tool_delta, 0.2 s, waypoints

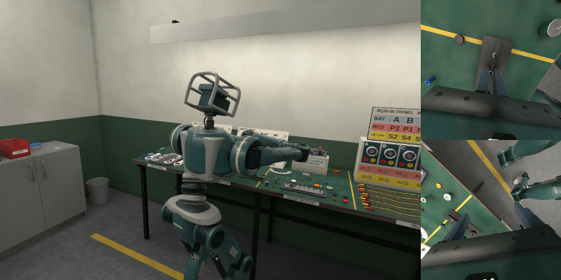R 227 485 1283, 2 100 1, -84 2 -55, 100. L 310 586 1443, 2 100 2, -46 2 -89, 10. Base. Camera 611, 0 23 97, 100 -2 0

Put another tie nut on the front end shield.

R500500500500500499500 L500500490499500499490 B500500500
